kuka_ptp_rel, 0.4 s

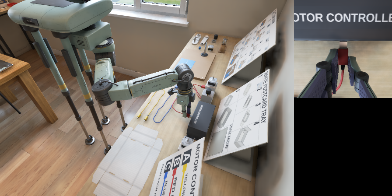R joints 58 94 -80 95 90 -94 38, 778 -95 49, 13 0 -99, -1 -100 0, 15. Torso joints 580. Base. Camera 907 -707 750, -36 62 -69, 89 46 -5

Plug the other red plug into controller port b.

PTP_REL {A1 -1.91, A2 0.99, A3 -1.01, A4 -3.59, A5 0.56, A6 0.84, A7 -1.55}
GRIP(0.0)
SET_torso({t1 -1.8})
